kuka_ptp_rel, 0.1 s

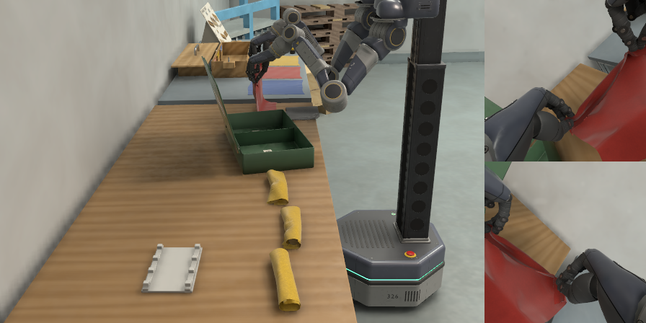R joints -14 42 3 104 -2 -96 -2, 564 -100 1028, 21 4 -98, 96 18 21, 0, tips 16 42 124, 23 47 125, 7 51 126, -10 43 56, -22 42 51. L joints 29 53 -56 104 25 -85 32, 563 97 1000, 21 -4 -98, -96 19 -21, 0, tips 19 -44 123, 27 -55 126, 8 -50 123, -10 -43 56, -22 -42 51. Torso joints 564. Base. Camera 478 2236 1542, 6 -92 -38, -100 -5 -4

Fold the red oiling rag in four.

; hold
